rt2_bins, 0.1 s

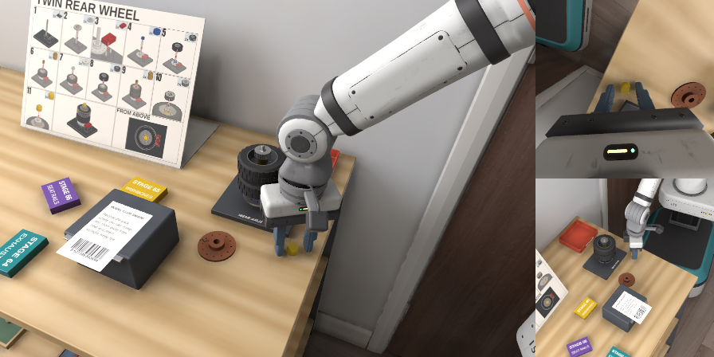R 558 -110 17, 0 0 -100, 93 37 0, 38. Camera 553 304 492, 10 -77 -63, -99 -17 4

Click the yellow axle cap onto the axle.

0 128 128 127 128 128 128 166
